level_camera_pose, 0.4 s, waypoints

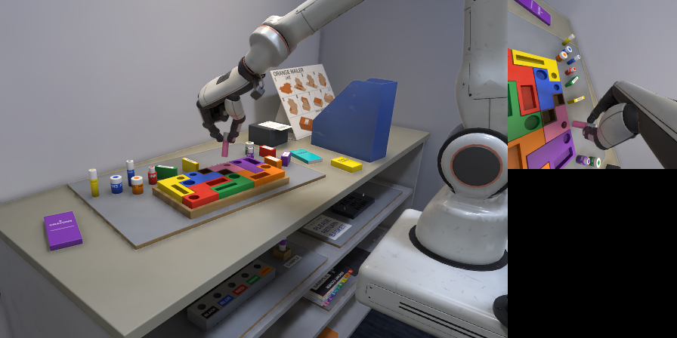R -68 290 976, 9 91 40, -98 0 22, 1, tips 22 50 176, 23 80 178, 9 64 89, -14 61 79, -32 59 73. Base. Camera 1158, 1 36 93, 100 -3 0
R483573494509591540402500522001t500500500i500500500m500500500r500500500l500500500 B500500500

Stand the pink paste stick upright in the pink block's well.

R483572491513584552403501522000t502512496i501489497l501500501
